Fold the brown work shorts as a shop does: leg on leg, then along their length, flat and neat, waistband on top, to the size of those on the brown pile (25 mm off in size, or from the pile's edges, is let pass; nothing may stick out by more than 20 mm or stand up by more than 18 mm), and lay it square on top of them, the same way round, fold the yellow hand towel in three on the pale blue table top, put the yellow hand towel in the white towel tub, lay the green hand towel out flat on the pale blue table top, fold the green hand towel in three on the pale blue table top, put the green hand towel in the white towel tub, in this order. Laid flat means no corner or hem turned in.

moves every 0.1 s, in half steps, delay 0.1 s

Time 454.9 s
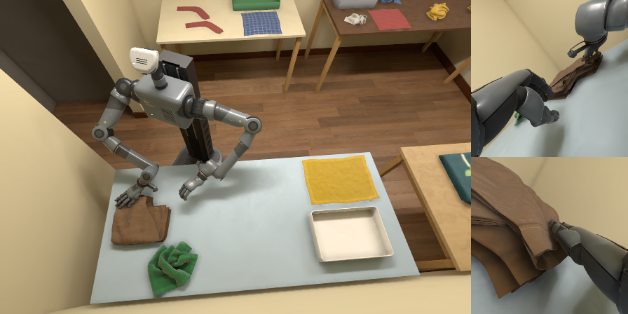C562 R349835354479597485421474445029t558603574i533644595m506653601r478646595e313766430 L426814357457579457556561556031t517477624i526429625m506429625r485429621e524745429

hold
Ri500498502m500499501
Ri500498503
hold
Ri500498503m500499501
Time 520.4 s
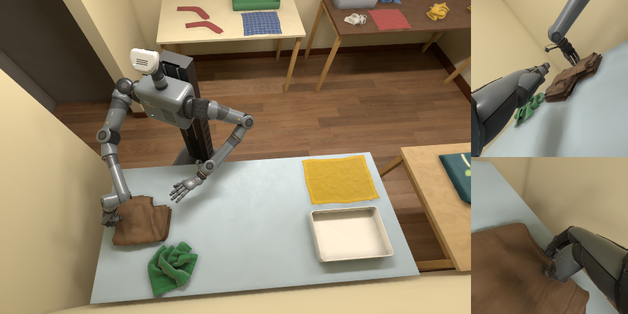C562 R335820318521598501410520461009t518539620i525561622m506568623r486566621e328756417 L426813357458580457557560556028t558397574i533357597m506347602r478356597e515773457

R504500501m500492498r500497500
R504498501t501510496i499491497m500494499r500496500
R504498501m500496499r500495500
R503498503t502507498m500497500
Rt502509497i499489497m500497500r500496500
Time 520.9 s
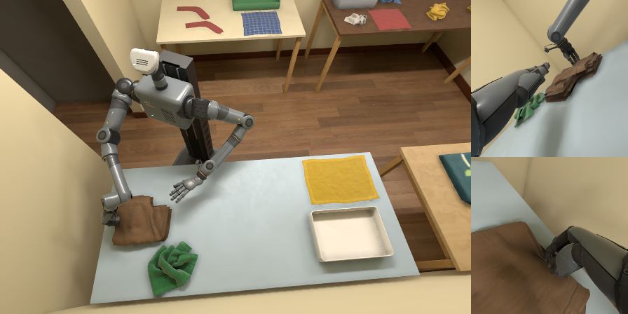C562 R336820319521598501410520461000t518550616i524557622m506558621r486560621e328756417 L426813357458580457557560556028t558397574i533357597m506347602r478356597e516773457

R504500501t503511495i499487496m500496500
R504500501t503513494i499485495m500496499r500497500
R504498501t503514494i499484494m500495499r500497500
Rt503514493r500497500
Rt504515492i499483493m500494498r500497500
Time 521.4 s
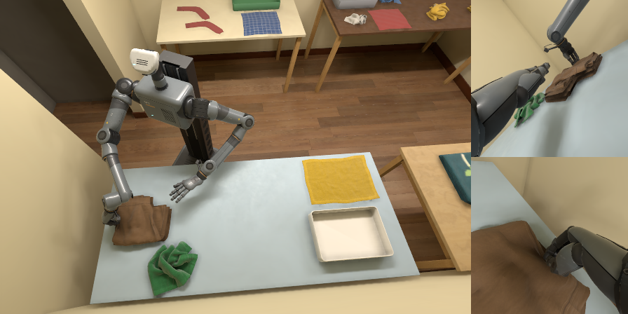C562 R337820319521598501410520461000t517551618i524556624m506556623r487555621e328756417 L426813357458580457557560556028t558397574i533357597m506347602r478356597e516773457

Rt504516492
hold
Ri499483492r500499500
Rt504517491i499482492m500493497r500499500
hold
Rr500499500
R498500500
R496500501
R492500500
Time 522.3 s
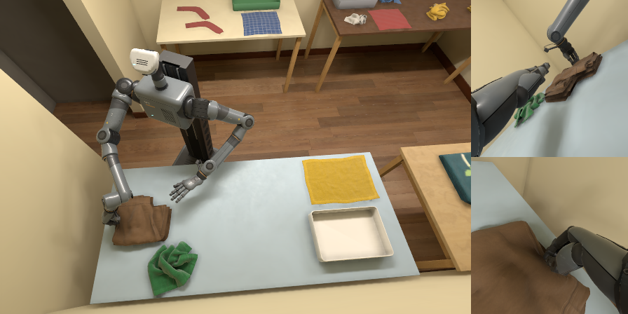C562 R336820319521598501410520461000t517551619i524556624m506556623r487552621e328756417 L426813357458580457557560556028t558397574i533357597m506347602r478356597e516773457

R488498499
R488498499
R488498497
R488500499
R490498500
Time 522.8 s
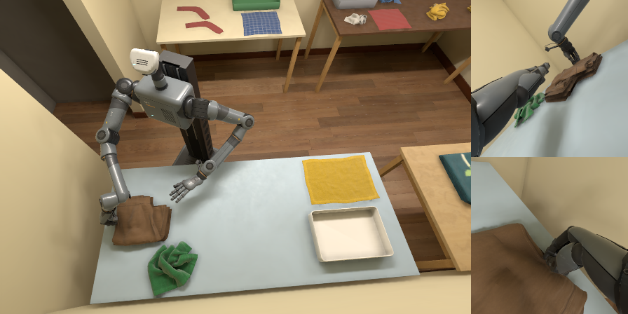C562 R333819319521598501410520461000t517551619i524556624m506556623r487552621e327756417 L426813357458580457557560556028t558397574i533357597m506347602r478356597e516773457

R490498500
hold
R496500499
hold
hold
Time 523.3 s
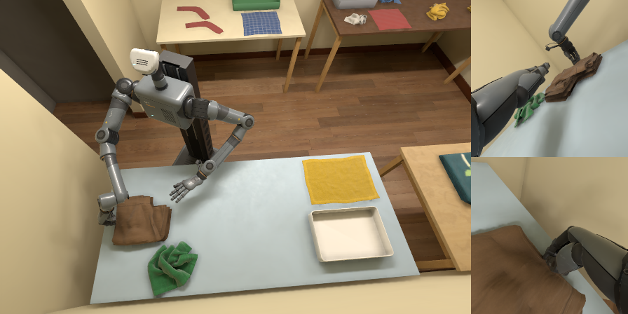C562 R332819318521598501410520461000t516551619i524555624m506555623r487552621e327756417 L426813357458580457557560556028t558397574i533357597m506347602r478356597e516773457

Rr500499500
hold
R498500501
R496500501
R492500500
R488502497e499492498
R486502497
R488500499m500495498
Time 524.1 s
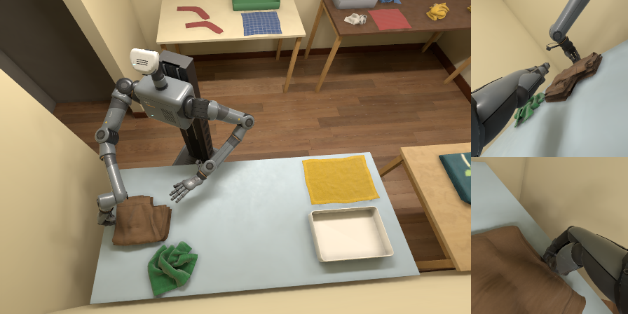C562 R330820318521598501410520461000t516551618i524555624m506554622r487551621e326755417 L426813357458580457557560556028t558397574i533357597m506347602r478356597e515773457

R490500500t501489505i500499500m500502502r500497500
R494500501t501491505i500497500m500499502r500500499
Ri500495500m500498501r500501500
Rt500497501i500497499m500499500r500502500
Rt501510496i499492497m500497498
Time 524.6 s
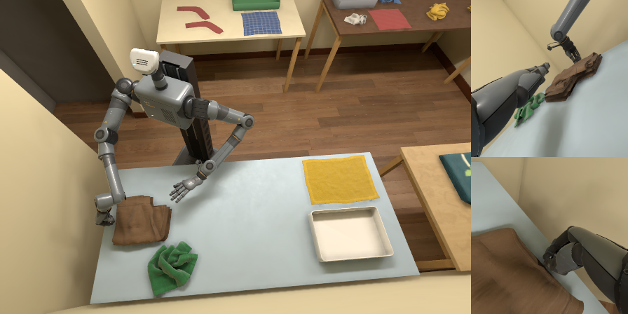C562 R328820318521598501410520461000t517543623i524555625m506553624r487551621e326755417 L426813357458580457557560556028t558397574i533357597m506347602r478356597e515773457

Rt500503500i500497499m500499500
R500498500t501501500
R498492500t501501500
R496484501
R493474503t500499500i500499499m500501500r500502500
R491464502t500496501i500501500m500503500r500504500
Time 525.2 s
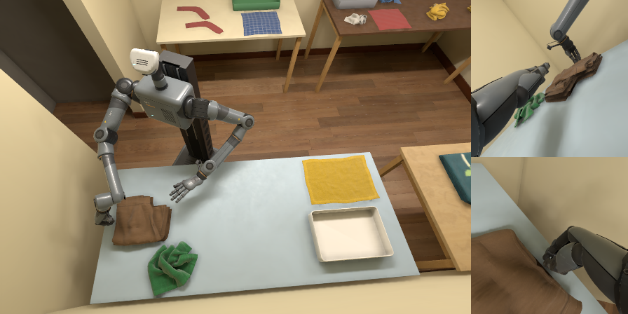C562 R327817318521598501410520461000t517543623i524554625m506553625r487552621e324754418 L426813357458580457557560556028t558397574i533357597m506347602r478356597e515773457

R493460504t500490501i501506500m500507500r499508500
R498462510500498502500t500494500i500503500m500503500r500504500
R508470518494494507500t500492500i501507500m500507500r499507500
R522480530491488510500t500497500i500502500m500502500r500502500
R536486541491486512500t500493500i501506500m500507500r499507500
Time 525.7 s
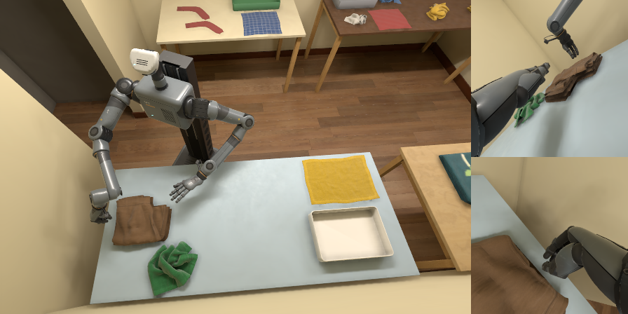C562 R328808321517598499411515458010t516534624i525560625m506560625r486560621e315753422 L426813357458580458557560556028t558397574i533357597m506347602r478356597e515773457

R548486548489488512500t500497500i500502500m500502500r500503500e458508529
R559490555491488510500t500493500i501507500m500507500r499508500e467506525
R567492559491486510500t500498500i500503500m500502500r500502500e477510521
R568494559491486512500t500493500i501507500m500507500r499507500e484512517
R565498558491488512500t500497500i500502500m500502500r500502500e489512514
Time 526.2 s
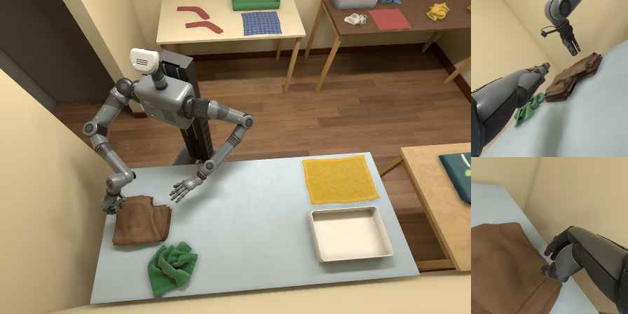C562 R342805335507599491416501446023t516527624i525567625m506567625r486567621e307756428 L426813357458580458557560556028t558397574i533357597m506347602r478356597e515773457

R559500557489488510500t500493500i501507500m500507500r499507500
R553502553490488506500t500498500i500502500m500502500r500502500
R548510550489490504500t500493500i501507500m500507500r499506500
R546516550487490503500t500497500i500502500m500502500r500502500
R546520550485490501500t501493500i501507500m500507500r499507500e496518516
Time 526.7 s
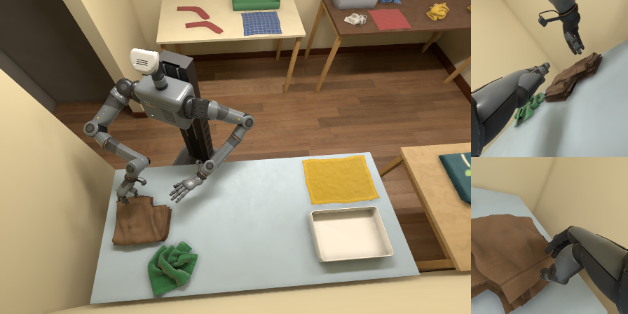C562 R357805349501598480422488438038t516520624i526575625m506575625r485575621e305761433 L426813357458580457557560556028t558397574i533357597m506347602r478356597e516773457

R544524549487492501500t501498500i500502500m500502500r500502500e499518512
R539526544488492499500t500493500i501506500m500506500r499506500e502520511
R534526539490492500500t500497500i500502500m500502500r500502500e502520511
R526522531492494500500t500495500i500505500m500505500r500505500
R519518523494496501500t500498500i500502500m500502500r500502500
